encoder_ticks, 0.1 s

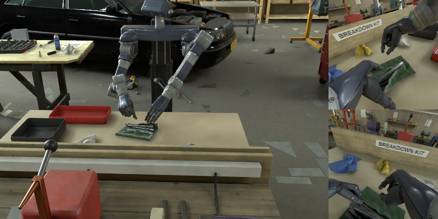R joints 22 41 -34 86 31 -70 30, 626 -109 942, 12 46 -88, 99 -7 9, 0, tips 10 39 123, 22 59 128, 7 42 77, -10 39 65, -21 39 56. L joints 11 112 -143 85 16 4 147, 546 -24 911, -16 -41 -90, -93 37 0, 96, tips 15 12 123, 21 -102 126, 4 -106 125, -13 -107 122, -27 -103 103. Torso joints 560. Base. Camera 2231 146 1744, -90 -5 -43, -5 100 -1
2303,2518,1665,3025,2406,1249,2393,0,10,39,123,22,59,128,7,42,77,-10,39,65,-21,39,56,2177,3327,425,3012,2231,2097,3723,96,15,12,123,21,-102,126,4,-106,125,-13,-107,122,-27,-103,103,560,0,0,2048

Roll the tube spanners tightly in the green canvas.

2303,2518,1665,3025,2406,1250,2393,82,12,-7,124,24,106,125,4,93,126,-13,80,123,-23,60,106,2177,3327,425,3012,2231,2097,3723,96,16,12,122,21,-106,124,4,-106,125,-13,-107,122,-28,-105,103,560,0,0,2048
